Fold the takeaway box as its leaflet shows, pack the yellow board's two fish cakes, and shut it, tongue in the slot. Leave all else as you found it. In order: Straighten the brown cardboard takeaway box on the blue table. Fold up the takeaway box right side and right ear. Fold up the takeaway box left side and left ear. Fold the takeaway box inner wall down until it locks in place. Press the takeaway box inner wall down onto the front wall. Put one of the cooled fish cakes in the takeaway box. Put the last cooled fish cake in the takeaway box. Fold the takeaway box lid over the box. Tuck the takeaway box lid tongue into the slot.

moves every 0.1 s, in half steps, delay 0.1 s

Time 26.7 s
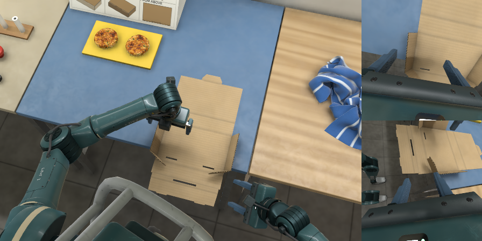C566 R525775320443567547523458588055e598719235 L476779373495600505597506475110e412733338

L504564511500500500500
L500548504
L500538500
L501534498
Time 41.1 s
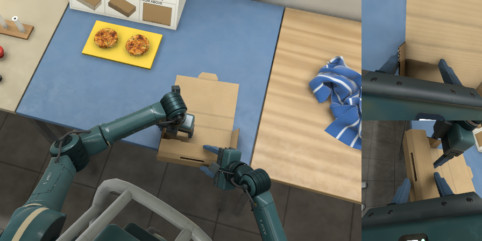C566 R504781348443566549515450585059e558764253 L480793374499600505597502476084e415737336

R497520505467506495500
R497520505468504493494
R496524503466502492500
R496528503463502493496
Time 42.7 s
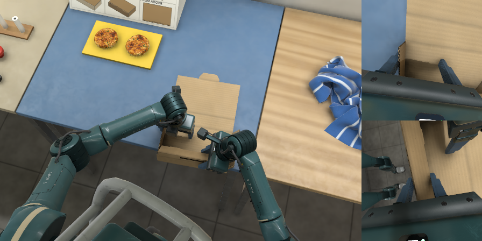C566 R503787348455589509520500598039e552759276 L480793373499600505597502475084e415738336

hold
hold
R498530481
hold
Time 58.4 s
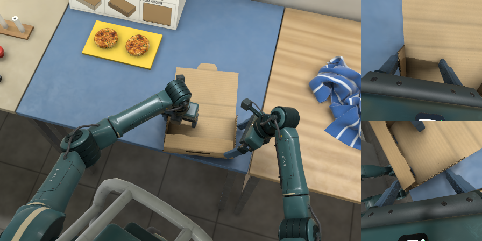C566 R526783363444583499540527587108e559745290 L483793383499600504597502475085e423733338

R501506521504502495500
R501510516511502496500
R502512510514500494500
R502516505515500492500
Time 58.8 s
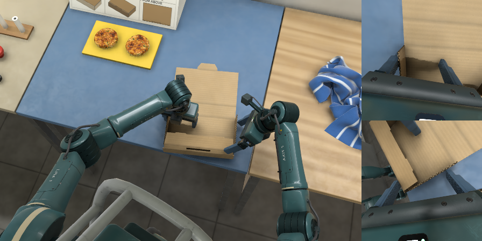C566 R527783366447585504541521589108e560745290 L483793383499600504597502475085e423733338

R499514506514500494500
R500514504509500495500
hold
hold
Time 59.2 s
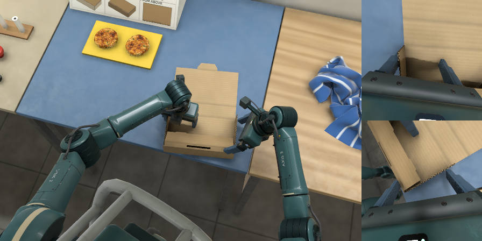C566 R527783366449585509542515590108e560746288 L483793383499600504597502475085e423733338

L494504499500494504500
L495484496496488498500
L497466487495488488500
L500454478494488477500
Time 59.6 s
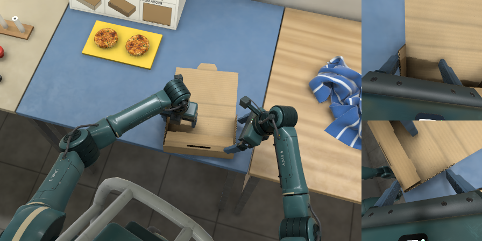C566 R527783367448585509541516590108e560746288 L482791382502600502598499481084e419734338

L498460468493490470500
L494470462494494466500e431532477
L491482451495498469500e432538467
L491490442495500473500
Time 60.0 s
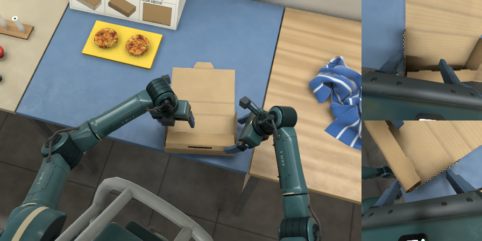C566 R527785367449586509542515590108e560746287 L481783375525597499596475487084e404740333

L491498440496500485500
L493504445
R500498500497500501500 L496510462498500499500
R499496497494500504500 L499518479
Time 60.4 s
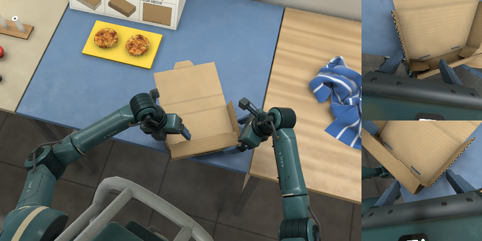C566 R527785366450586510542514590108e560746287 L480782363534594498593466488084e396744328

R498496495494500504500 L500520491
R500500491495500502500 L500516496
R499500488 L498516495
R499502484500500500500e501514485 L498516495
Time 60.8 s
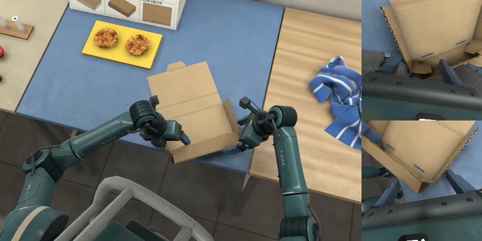C566 R526784365448585506541519589108e561746287 L479786360534594497593466488084e396746326

R498504486505500498500 L498514495
R499506488509500495500 L498512495
hold
R499502497
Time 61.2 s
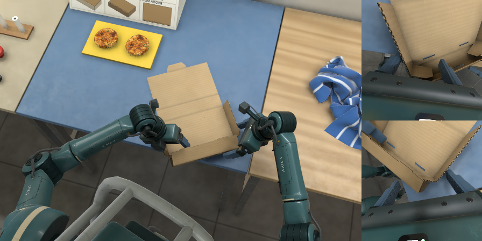C566 R526785362450586509541514590108e561749283 L479789359534594497593466488084e395747325

R500500500502500501500
hold
hold
hold
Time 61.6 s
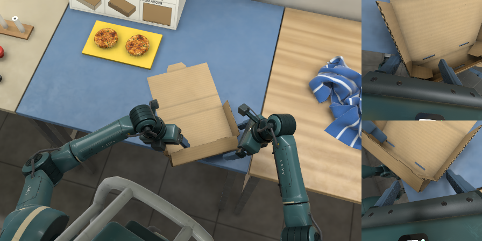C566 R526785362450586510541514590108e562749283 L479789359534594497593466488084e395747326

hold
R498500499
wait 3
R500482500 L491498500
R503462499 L482496500500498500460
R504444500 L481498506504488500460
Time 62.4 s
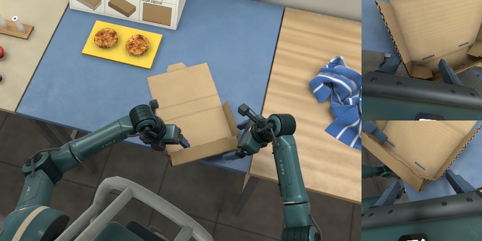C566 R526782362450586510541514590108e562748283 L478788359534594497593466488084e394746325

R502438501 L483504512508478502460
R502448501498508499500 L486506515511472501460
R502466501497520496500 L488506516511472501460
R500480500497528496500e498510490 L486506515510472503460
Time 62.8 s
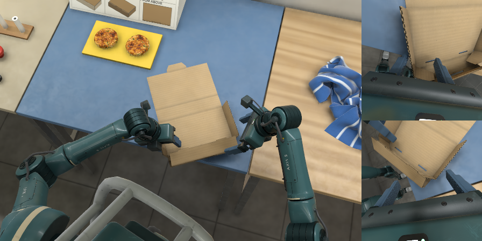C566 R527770362452587513548514587108e565746285 L474789362532594511594467504047e390748323

R499492497498534495500e495516484 L486504515510472503460
R495498491498534495500 L486506515511472501463
R493498488498536495500 L486504515511474501500
R490502484498536495500 L488504512508478502500
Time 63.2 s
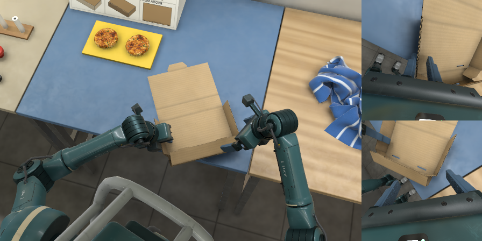C566 R526768361459588522567513573108e564749281 L471790365528593523592467520015e389749320

R487504480497536496500 L491504509505484503500
R485504477497536496500 L496502505504492502500
R482506473498534495500
R480508468498534495500 L499502502500500500500
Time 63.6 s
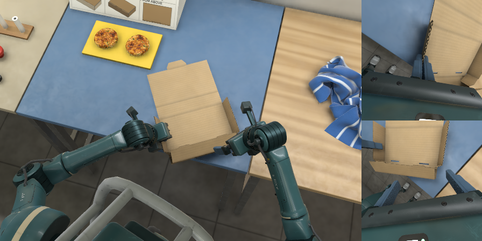C566 R523769356470590531585511551108e562753276 L469790367525592529590467528002e389750319

R480508463498536495500e503510481
R476510459497536496500e517498484 L497502505502504501500
R475512456497536496500e519492489 L497502510502510501500
R472514453495534496500e516492495 L497502516502520501500
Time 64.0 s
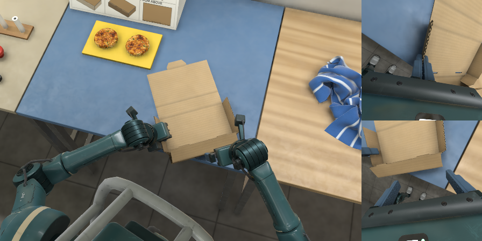C566 R518771348483592536596508525108e565754272 L469790367526592529591467526002e389749320

R473514455495532496500e511492501 L496502522502526501500
R479510465497524496500e508494502 L496502527499530502500
R486508478499514497500e504496502 L498502530501532503500
R495504488498508499500e502500501 L501500530502532501500
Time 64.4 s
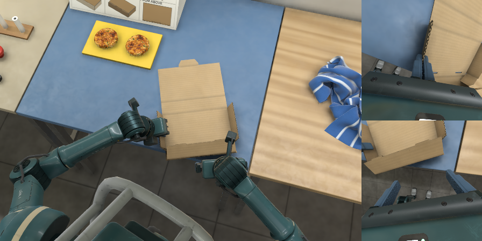C566 R513774339495593538600504503108e566753272 L469790373531593521594467503002e388746323

L502502528502530501500
L505502527503530499500
L508502524503528499500
L506502519502522501500
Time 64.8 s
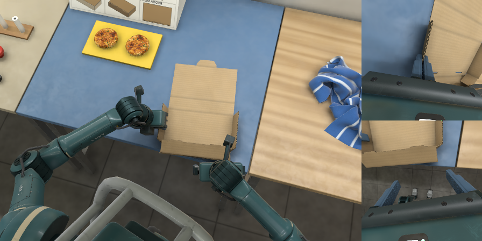C566 R513774338495593537600504502108e566753272 L470790379536592514593467482002e390743327

L505502513502514501540
L501502507502506501540
L502500501503502499540
L502498501501500498540
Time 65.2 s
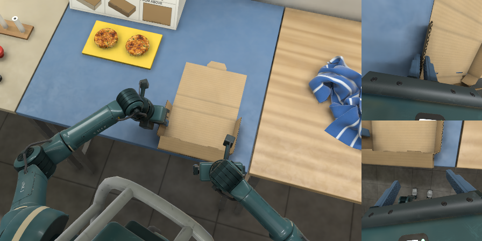C566 R513774338495593537600504502108e566753272 L470790381536592512591467475024e391742328

L500500500500498500540
L500500500500498500540
L501500498500500500540
L500500500500500500540
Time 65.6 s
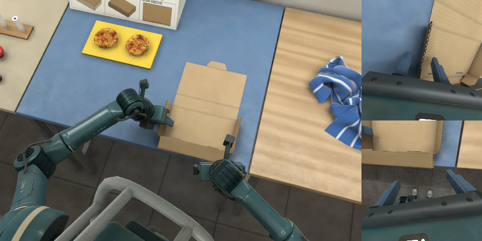C566 R513774338495593537600504502108e566753272 L470790381536592512591467476060e391742328

L500500500500500500540
L497502501500500500540
L495506502499500502533
hold
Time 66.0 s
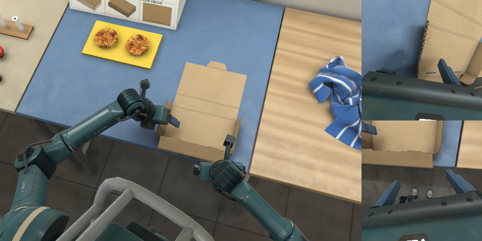C566 R513774338495593537600504502108e566753272 L472789380538592512591466475094e392742329

hold
hold
L481516506
L481510506
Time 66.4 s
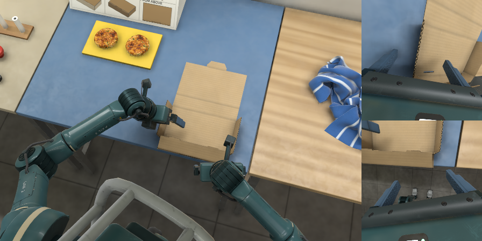C566 R513774338495593537600505502108e566753272 L472788380538592512591466475108e392742329

L481504506499500506500
L484500505499500511500
R499500502 L491496505499500515500
R500500500 L503494504497502521500
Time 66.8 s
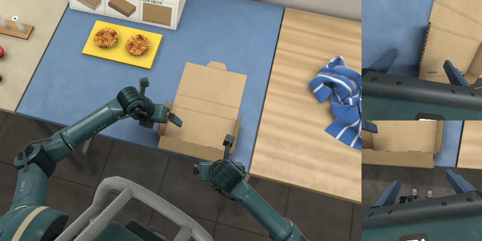C566 R512774338495593537600504502108e566753272 L469788381531595511593473476110e393740330

L506496505498502523500
L510500507498502523500
L513502509495500524500
L522506513497500525500
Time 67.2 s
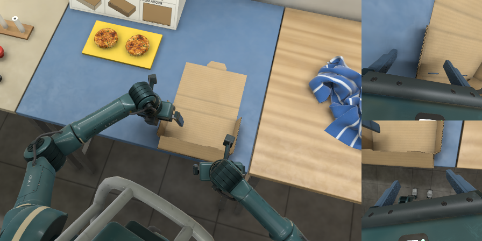C566 R512774338495593537600504502108e566753272 L471788382516598508596487475110e403736335

L531510515498502523500
L535512515497502521500
L534512517497502519500
L522516511499500511500
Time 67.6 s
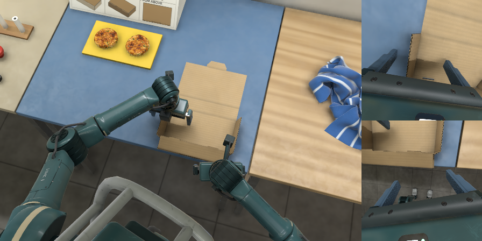C566 R513774338495593537600504502108e566753272 L478790386499600505597503474110e421732339

L507522504
L498526499502500501500
L498526499
L498528499
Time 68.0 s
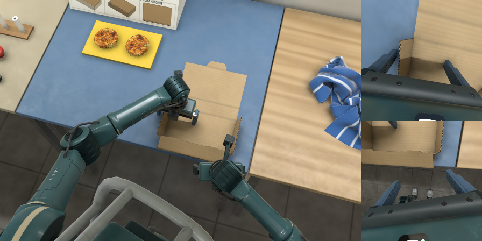C566 R512773338495593537600504502108e566753272 L480793387496600505596505474110e423732338

hold
hold
hold
hold
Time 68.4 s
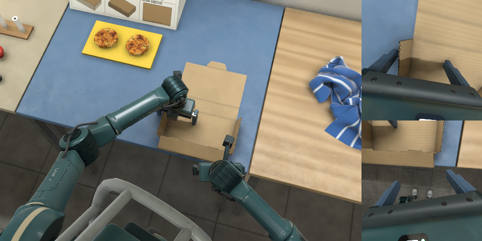C566 R512774338495593537600504502108e566753272 L480793387498600504596503474109e423732338

hold
R502502505
hold
hold
hold
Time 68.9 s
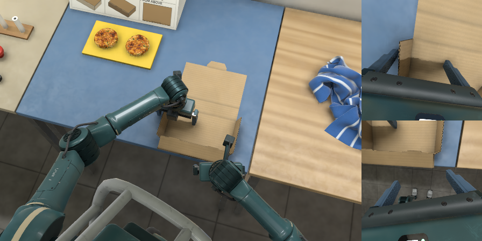C566 R512774338495593537600504502108e566753272 L480793387498600504596503474109e423732338

R509506509500492500500
R514512516500484500500
R521520521500476500500
R521526526500468500500
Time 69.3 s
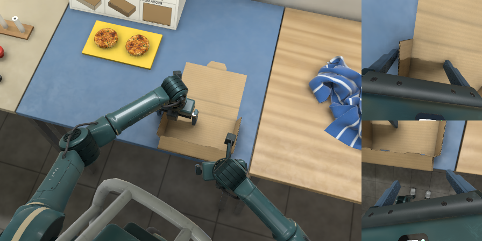C566 R515776341491593537599504513108e569751271 L480793387499600504596503474109e423732338

R521530526500466500500
R515532523500468500500
R510538525500468500500
R506542525500474500500
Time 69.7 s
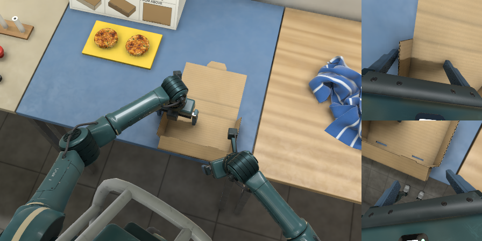C566 R518783346482593533592504538108e573749270 L480793387498600504596503474109e423732338

R496530522501490498500
R485512522502504496500
R480502522502512496500
R483502521501514498500 L499524497501498507474
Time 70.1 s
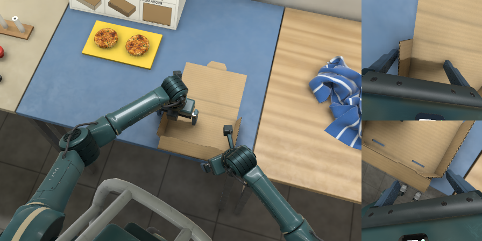C566 R516787350484593534592501539108e569750274 L480793387499600504596503474109e423732338

R487502518500514500500 L504524495
R489500517501514503500 L509524495
R493500519503516504500 L506524496
R492504521503518504500 L504526495
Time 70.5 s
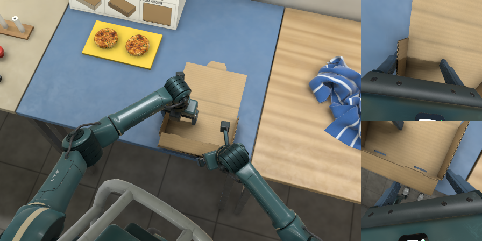C566 R514786353486592536596503528108e566751276 L483793386498600505597503474083e425732338

R492506521503520504500
R493508519501522503500 L499526497
R493510519501522503500
R494512517501522503500
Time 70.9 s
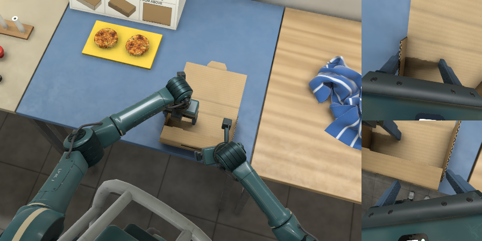C566 R512785356488591539599507514108e563752277 L483793386498600505597503474083e426732338

R497508514499520506500
R498506513498516513500
R500500513499516515500
R502494514499518515500
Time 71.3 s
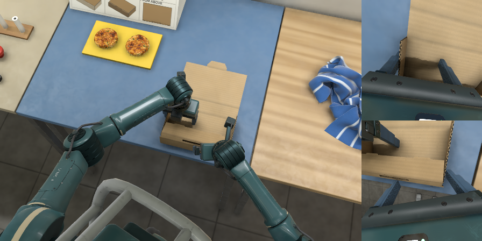C566 R512785358485590540599515503108e561754276 L483793386498600504597503474083e426732338

R502496514499520511500
R499498515500522504500
R498496517499522502500
R501498516496518500500
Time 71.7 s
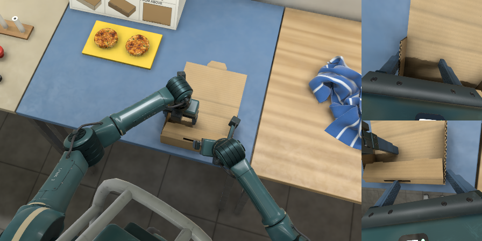C566 R511785359488591540598518488109e558755277 L483793387498600505597503475083e426732338

R504498515489510499500
R503498513485502499500
R503500513485498499500
R504502511484498497500
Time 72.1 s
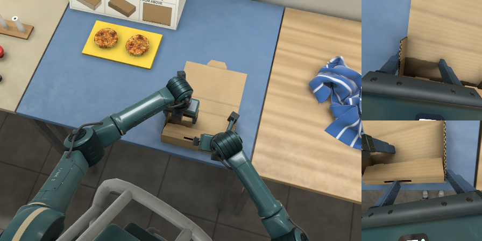C566 R511785359488595529598516487109e556753282 L483793387498600506597503475083e426732338

R503506508480496495500
R504508506478494496500
R502510505486496497500
R503510504
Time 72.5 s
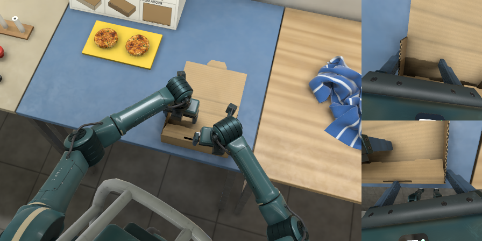C566 R511784359488598515599513490108e554749289 L483793387498600506597503475083e426732338

hold
hold
R503504504498500486500e506480519
R503500504497500474500e507466532
